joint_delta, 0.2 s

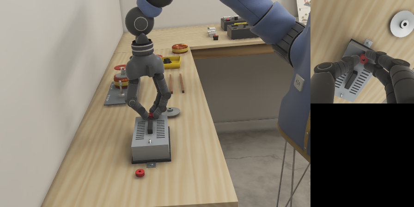R joints 136 18 -116 109 -66 38 -16, 662 9 74, 0 0 -100, -96 -26 0, 9, tips 0 -16 176, 15 16 177, -15 15 178. Torso joints 445. Camera 746 914 494, -10 -91 -40, -98 15 -9

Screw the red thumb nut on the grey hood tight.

R484507521499475492744491t500508497i500494498m500493497
